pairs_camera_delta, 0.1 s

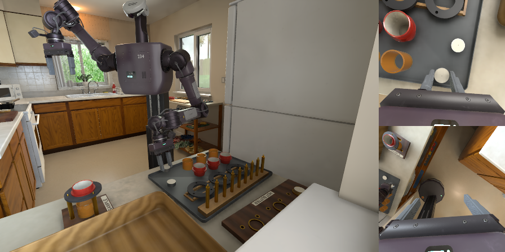R -579 -246 840, 1 96 26, -96 -6 27, 110. L -108 189 861, 21 98 5, -71 19 -68, 37. Base. Camera 452, -1 -97 -26

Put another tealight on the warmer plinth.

R: position x=+0 y=+0 z=+1 rotation rx=-0.1 ry=+0.0 rz=+0.0 | L: position x=+16 y=-22 z=-16 rotation rx=-0.1 ry=-0.1 rz=-0.1 grip=-2 | base forward=+0 left=+0 turn_left=+0.0
